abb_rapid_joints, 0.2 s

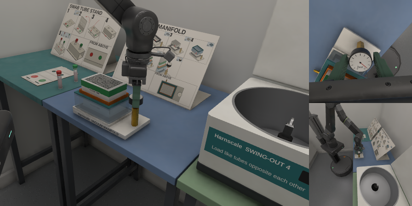R joints -15 39 93 0 48 -152, 529 55 934, 0 0 -100, -23 -97 0, 51. Torso joints 489. Base. Camera 368 -595 1281, 29 84 -47, 96 -28 9
MoveAbsJ [-14.6,39.0,92.7,0.1,48.4,-152.0], vmax, fine, tool0;
g_MoveTo 50.9;
Set_torso [489.1];
Set_base [0.0,0.0,0.0];

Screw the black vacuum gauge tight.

MoveAbsJ [-14.6,39.0,92.7,0.1,48.4,-151.9], vmax, fine, tool0;
g_MoveTo 35.9;
Set_base [0.1,0.0,0.0];
